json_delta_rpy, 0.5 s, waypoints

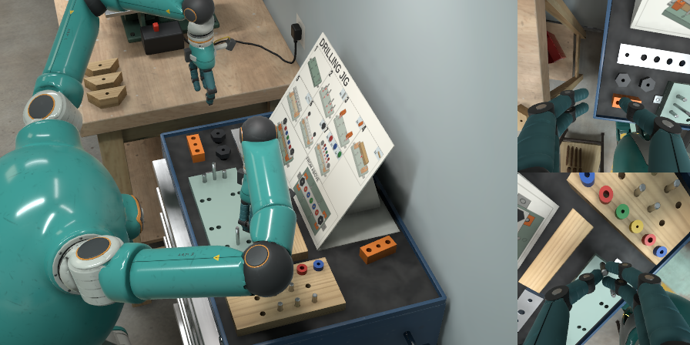R 403 -158 84, -6 -9 -99, -79 -61 10, 0, tips 0 -9 145, 12 10 147, -12 5 145. L 434 269 126, 1 1 -100, 0 -100 -1, 43, tips 0 31 145, 12 -29 147, -12 -29 147. Base. Camera 9 -1226 1313, 25 68 -69, 93 -36 -2

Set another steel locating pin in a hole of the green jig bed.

{"right": {"position": {"x": 1.1, "y": 139.8, "z": -2.9}, "rotation": {"roll": 0.6, "pitch": -0.2, "yaw": 12.9}, "thumb": {"thumb_x": 0.0, "thumb_y": 4.5, "thumb_z": -2.0}, "index": {"index_x": 0.0, "index_y": -5.7, "index_z": -2.1}, "middle": {"middle_x": 0.0, "middle_y": -0.1, "middle_z": 0.0}}, "left": {"position": {"x": -0.1, "y": 0.2, "z": 0.5}, "rotation": {"roll": -0.1, "pitch": 0.0, "yaw": 0.0}, "thumb": {"thumb_x": 0.0, "thumb_y": 0.7, "thumb_z": 0.2}, "index": {"index_x": 0.0, "index_y": -0.3, "index_z": 0.1}, "middle": {"middle_x": 0.0, "middle_y": -0.3, "middle_z": 0.1}}, "base": {"forward": -0.1, "left": 0.2, "turn_left": 0.0}}
